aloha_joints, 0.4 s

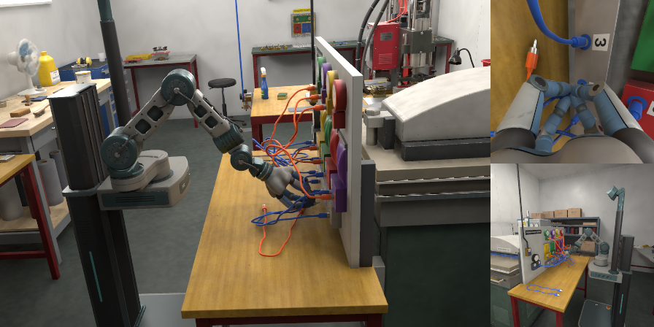R joints 99 -103 41 111 3 -25 49, 609 -138 875, 80 1 -60, 43 -70 56, 4, tips 0 -17 154, 9 0 157, 0 7 157, -16 0 154. Torso joints 581. Base. Camera 522 -1462 1522, -8 93 -36, 100 6 -7
[1.723, -1.795, 0.712, 1.935, 0.050, -0.430, 0.847, 0.03, 0.000, -0.017, 0.154, 0.009, 0.000, 0.157, 0.000, 0.007, 0.157, -0.016, 0.000, 0.154, 0.581, 0.000, 0.000, 0.000]

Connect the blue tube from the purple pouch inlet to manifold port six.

[1.714, -1.772, 0.729, 1.915, 0.039, -0.436, 0.831, 0.00, 0.000, 0.000, 0.145, -0.023, 0.000, 0.132, 0.000, -0.025, 0.132, 0.010, 0.000, 0.137, 0.581, 0.000, 0.000, 0.000]
